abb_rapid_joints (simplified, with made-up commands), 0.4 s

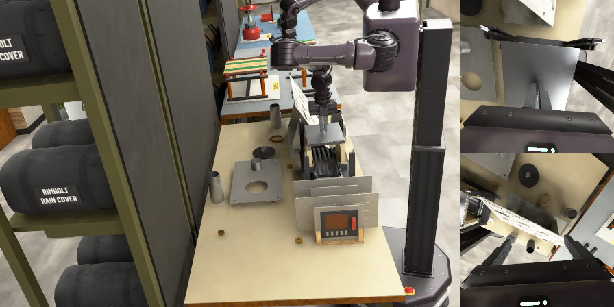R joints 131 49 -133 101 -76 23 87, 491 -301 389, 0 0 -100, 74 -67 0, 110. L joints 96 14 -115 122 -67 -7 121, 295 25 224, 0 1 -100, -96 -27 0, 6. Torso joints 837. Base. Camera 18 1668 1061, 35 -80 -48, -94 -33 -14
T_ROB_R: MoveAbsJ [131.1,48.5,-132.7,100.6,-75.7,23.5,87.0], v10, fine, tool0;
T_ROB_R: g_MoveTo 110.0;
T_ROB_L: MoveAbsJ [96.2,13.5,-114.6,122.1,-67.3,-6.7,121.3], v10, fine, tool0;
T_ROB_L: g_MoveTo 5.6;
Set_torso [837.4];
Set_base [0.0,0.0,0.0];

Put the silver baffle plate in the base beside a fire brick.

T_ROB_R: MoveAbsJ [131.3,48.6,-132.7,100.7,-75.8,23.6,86.9], v10, fine, tool0;
T_ROB_L: MoveAbsJ [95.9,13.6,-115.0,122.0,-66.8,-7.4,120.6], v20, fine, tool0;
T_ROB_L: g_MoveTo 0.0;
